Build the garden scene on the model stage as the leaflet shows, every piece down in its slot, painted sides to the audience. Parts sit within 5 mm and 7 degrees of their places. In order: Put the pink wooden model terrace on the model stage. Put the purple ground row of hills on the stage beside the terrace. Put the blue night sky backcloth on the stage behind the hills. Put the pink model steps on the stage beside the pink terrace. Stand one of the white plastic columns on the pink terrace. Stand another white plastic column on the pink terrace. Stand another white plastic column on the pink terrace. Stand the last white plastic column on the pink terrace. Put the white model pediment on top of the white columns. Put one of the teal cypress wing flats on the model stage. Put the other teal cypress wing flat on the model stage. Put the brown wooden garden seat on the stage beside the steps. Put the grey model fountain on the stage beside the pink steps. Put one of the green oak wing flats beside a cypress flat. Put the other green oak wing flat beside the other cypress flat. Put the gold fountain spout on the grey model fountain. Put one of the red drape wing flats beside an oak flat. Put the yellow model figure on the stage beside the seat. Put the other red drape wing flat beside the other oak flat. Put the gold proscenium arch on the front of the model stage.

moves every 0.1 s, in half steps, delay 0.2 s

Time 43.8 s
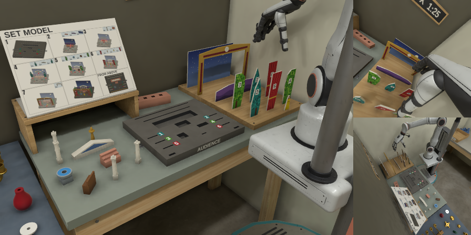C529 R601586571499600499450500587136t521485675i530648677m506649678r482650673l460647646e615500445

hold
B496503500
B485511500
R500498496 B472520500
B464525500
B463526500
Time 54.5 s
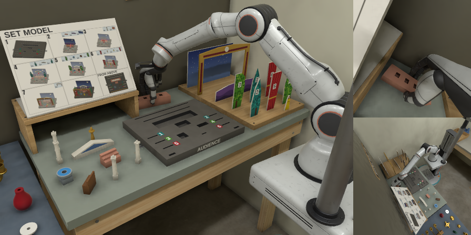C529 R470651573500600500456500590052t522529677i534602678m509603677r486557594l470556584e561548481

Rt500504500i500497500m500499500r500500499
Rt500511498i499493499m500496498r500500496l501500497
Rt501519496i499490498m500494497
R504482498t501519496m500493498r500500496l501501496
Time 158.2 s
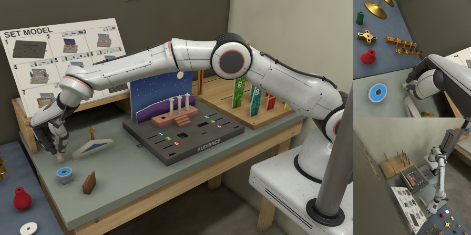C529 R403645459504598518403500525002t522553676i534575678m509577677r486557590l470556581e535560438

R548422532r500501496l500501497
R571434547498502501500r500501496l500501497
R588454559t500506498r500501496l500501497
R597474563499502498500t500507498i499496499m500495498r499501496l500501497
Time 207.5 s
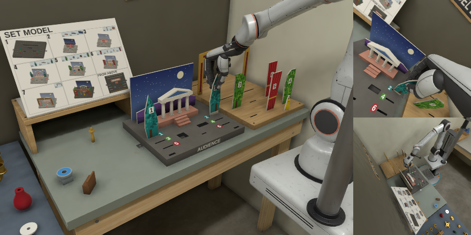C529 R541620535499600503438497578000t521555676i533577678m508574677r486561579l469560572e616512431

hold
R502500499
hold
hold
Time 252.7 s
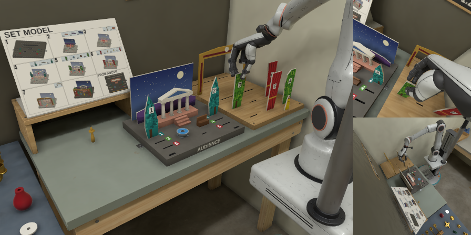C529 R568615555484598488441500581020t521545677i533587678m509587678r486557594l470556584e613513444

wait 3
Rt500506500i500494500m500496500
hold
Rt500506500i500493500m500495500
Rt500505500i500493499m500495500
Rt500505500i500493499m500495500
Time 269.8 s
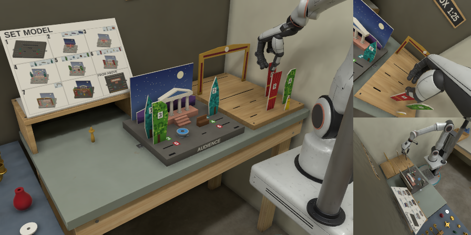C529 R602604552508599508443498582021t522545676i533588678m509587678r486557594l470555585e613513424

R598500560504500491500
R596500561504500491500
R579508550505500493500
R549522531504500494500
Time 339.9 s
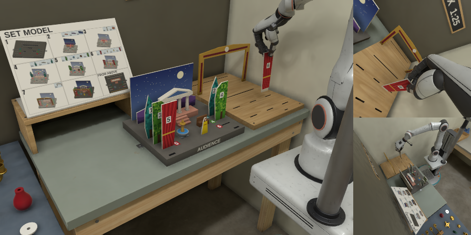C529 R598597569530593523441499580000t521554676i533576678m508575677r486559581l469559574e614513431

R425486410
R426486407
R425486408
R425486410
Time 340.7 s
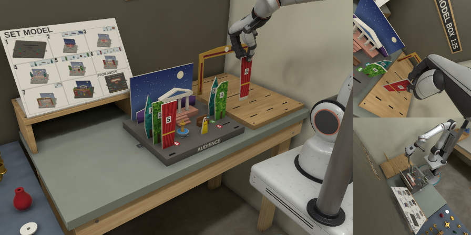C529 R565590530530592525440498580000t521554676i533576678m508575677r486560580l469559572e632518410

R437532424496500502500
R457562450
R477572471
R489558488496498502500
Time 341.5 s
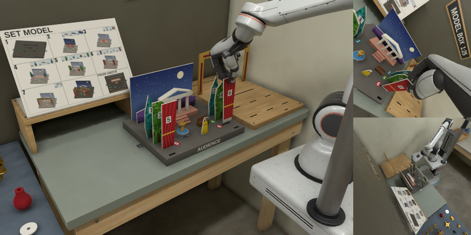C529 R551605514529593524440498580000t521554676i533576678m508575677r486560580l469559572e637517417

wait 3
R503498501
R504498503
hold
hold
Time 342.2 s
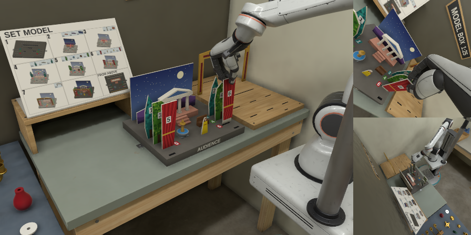C529 R551605514529593524440498580000t521554676i533576678m508575677r486560580l469559572e637517417

hold
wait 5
R501504502499498503500
R499506503
R501504502501498502500
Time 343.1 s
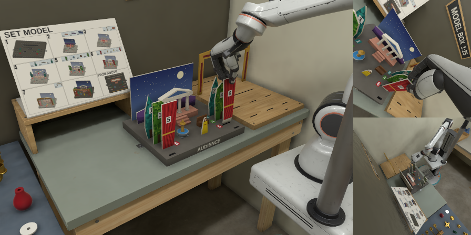C529 R551605514528593524439498580000t521554676i533576678m508575677r486560580l469559572e637517417

hold
hold
R501500502
Rt500513496m500494498r499501499
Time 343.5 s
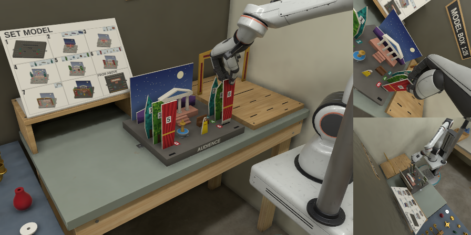C529 R551606514527593525439497579000t521554676i533576678m508575677r486560580l469559572e637517416

hold
hold
hold
hold
hold
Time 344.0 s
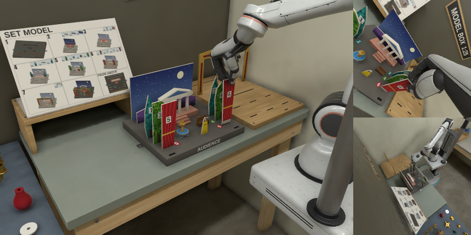C529 R551606514527593525439497579000t521554676i533576678m509576678r485561579l469559572e637517416

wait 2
Rt502513496m499493496r500501500
R498500501501500497500
R498502501
R499502503502502499500
R499502503504502498500
hold
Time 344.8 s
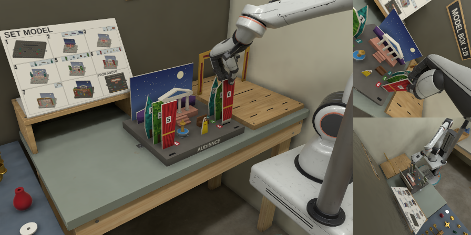C529 R550606515528593525439497579000t521554676i533576678m509575678r486561580l469559572e637517417

R500504500
hold
R502504499
R502504499
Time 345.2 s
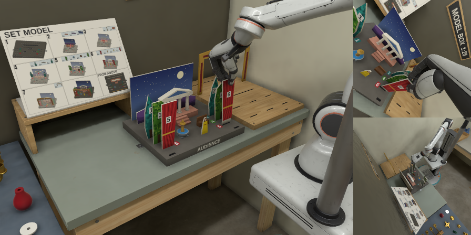C529 R550607515529592526439497579000t521554676i533576678m509575678r486561580l469559572e636517418

hold
R503504501
R503508501
R502512499
R503516496
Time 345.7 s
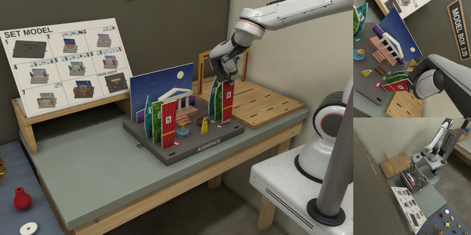C529 R550607515529592527439496579000t521554676i533576678m509575677r486561580l469559572e636517418

R501498502500500500500
hold
hold
hold
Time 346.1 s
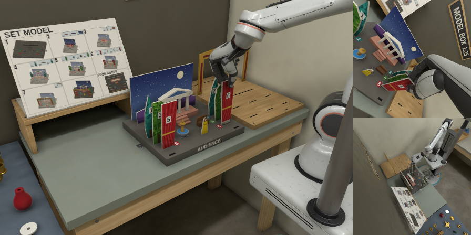C529 R550607515529592527439496579000t521554676i533576677m508575677r486561580l469559572e636517418

hold
R502494499
R503488501
R504486500498498501500
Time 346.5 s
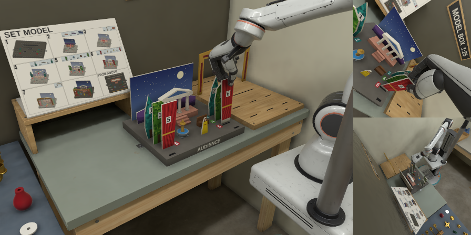C529 R550607515529592527439496579000t521554676i533576677m508575677r486561580l469559572e636517418

R509490500497498504500
R507494501499498503500
hold
hold
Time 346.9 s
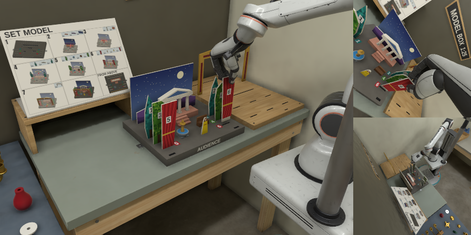C529 R551605515527593526438496579000t521554676i533576677m508575677r486561580l469559572e638518416

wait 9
R502500499
R502504499
R502508499
R500508500
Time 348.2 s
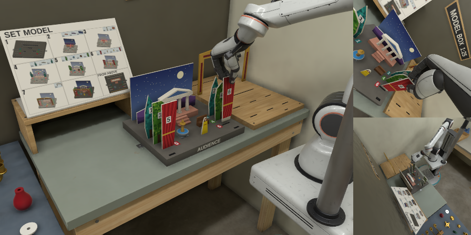C529 R551605515527592526438496578000t521554676i533576677m508575677r486561580l469559572e638518416

R500508500
R502508499
R502506499
R502504499
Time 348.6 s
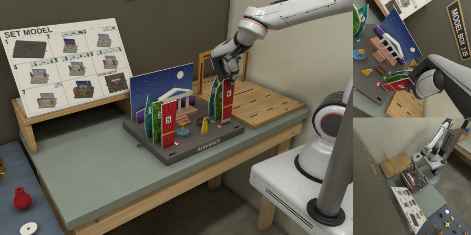C529 R551607515528592526438496578000t521554676i533576677m508575677r486561580l469559572e637517416

hold
R500502500
R500502500
R503504501
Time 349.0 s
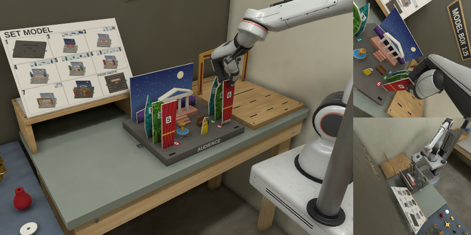C529 R551608514528592526438496578000t521554676i533576677m508575677r486561580l469559572e637517417

R503504501
hold
R500504500
R500508500
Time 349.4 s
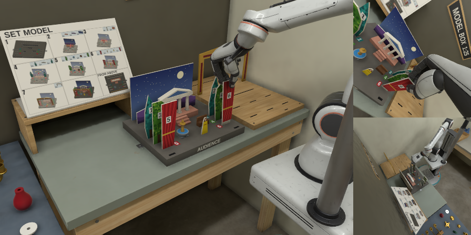C529 R551609514528592526438496579000t521554676i533576677m508575677r486561580l469559572e637517417

R500510500
R502510499
R503510501
R501510502
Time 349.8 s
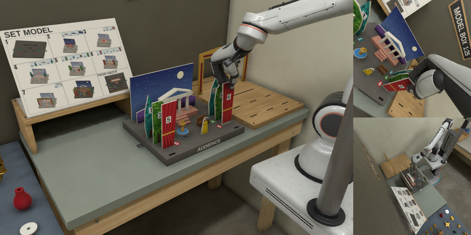C529 R551611514528592526438496578000t521554676i533576678m508575677r486561580l469559572e637517417

R500508500
hold
hold
hold
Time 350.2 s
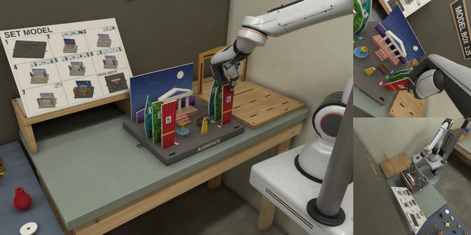C529 R551613514528592526438496578000t521554676i533576678m508575677r486561580l469559572e636517418

Rt501507498i499497499m500497499
Rt501500500i500499500m500499500
Rt500499500i500501500m500501500
Rt500499500i500502500m500502500
Rt500499500i500503500m500503500
Rt500498500i500503500m500503500
Rt500492500i500509500m500510500r500497504l501498504
Rt500493500i500509500m500510500r500496505l500498505
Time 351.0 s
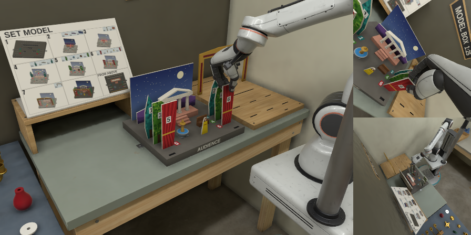C529 R551613514528592526438496578005t521552676i533579678m509578678r486561580l469559572e636517418

Rr500497509l501497505
R501498502r500499507l501499506
Rr500500506l501499505
Rr500500503l501500505
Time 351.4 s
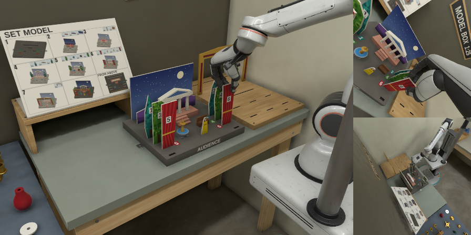C529 R551613514528592526438496578022t521545676i533588678m509588678r486557587l469556578e636517418

R502498499r500500503
hold
R502486499r500500502l500500501
R501464502
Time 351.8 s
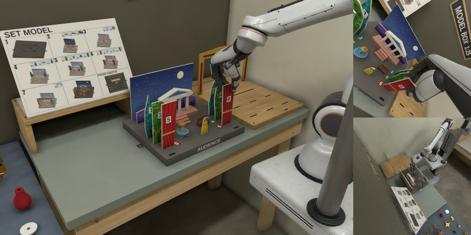C529 R551612514528592526438496578023t521544676i533588678m509588678r486557593l470556584e636517417

R502434513
R503412532
R507418562498500501500
R510448596495502503500
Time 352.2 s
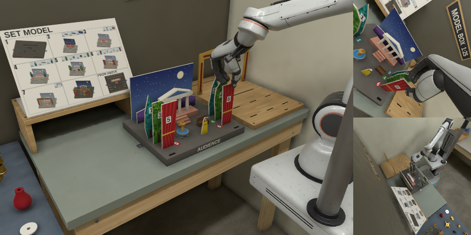C529 R551602516527593526438496578023t521544676i533588678m509588678r486557594l469556584e637518415

R514476616496502504500
R515490622497502504500
R516492624498502505500
R515494622498502505500
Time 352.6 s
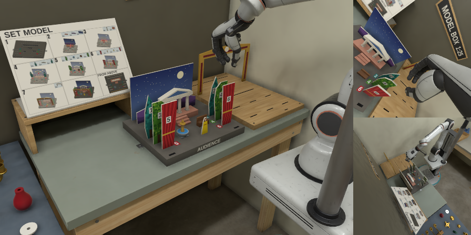C529 R553592536525594522438498579023t521544676i533588678m509588678r486557594l469556584e623514421

R515494622498502505500
R515496622498502505500
R515496622498502505500
R514496621500502504500
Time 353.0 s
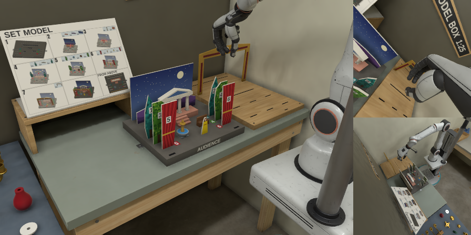C529 R556591563522596518439499580023t521544676i533588678m509588678r486557594l469556584e611513440

R513496619500502504500
R514496621498502505500
R514496621498500505500
R513496614497500504500
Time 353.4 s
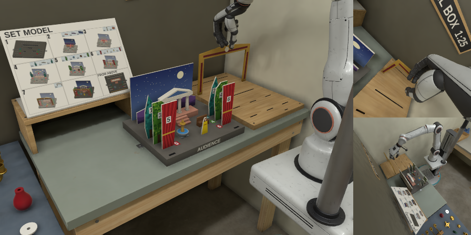C529 R559590589519597514440500580023t521544676i533588678m509588678r486557594l469556584e604518463

R511504593499502503500
R507520562502502504500
R504522530
R502510508503500501500
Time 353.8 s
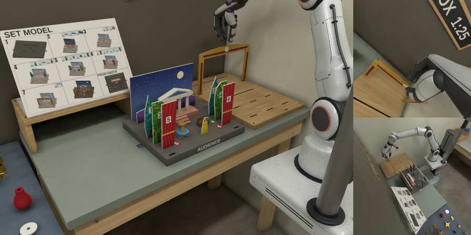C529 R561591611516598510441501580023t521544676i533588678m509589678r486557594l469556584e601528482

hold
hold
R499500498
hold
